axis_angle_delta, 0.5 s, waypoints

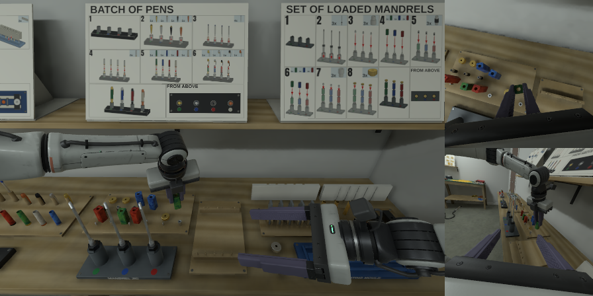R 422 -36 1000, 23 91 -34, 97 -24 0, 100. L 607 187 906, 34 17 -93, 44 -90 0, 21. Base. Head 4 31. Camera 160 6 1367, 85 6 -52, 7 -100 0

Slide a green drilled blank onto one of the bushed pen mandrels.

right position: 0.0 0.0 0.0; rotation: -0.92 -0.29 -0.25 0.1
left position: -9.9 10.4 13.7; rotation: -0.02 0.00 -1.00 13.1; gripper: 1.1
